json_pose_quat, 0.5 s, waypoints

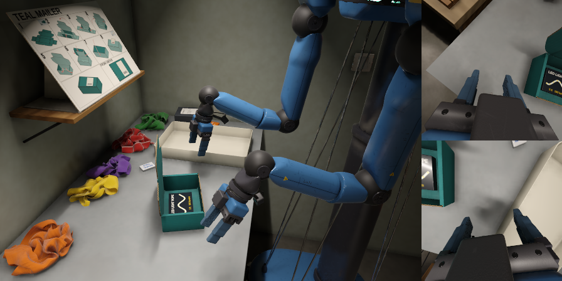R 444 -317 943, 19 -8 -98, 13 -98 11, 85. L 529 140 954, 57 0 -82, 0 -100 0, 50. Base. Camera 703 695 1548, -26 -83 -48, -96 29 1
{"right": {"position": [0.444, -0.317, 0.943], "rotation": [0.048, 0.992, 0.073, 0.094], "gripper": 0.085}, "left": {"position": [0.529, 0.140, 0.954], "rotation": [0.001, -0.954, 0.001, -0.300], "gripper": 0.050}, "base": [0.000, 0.000, 0.000]}

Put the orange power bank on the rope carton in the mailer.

{"right": {"position": [0.383, -0.422, 0.948], "rotation": [0.031, 0.946, -0.311, 0.087], "gripper": 0.082}}
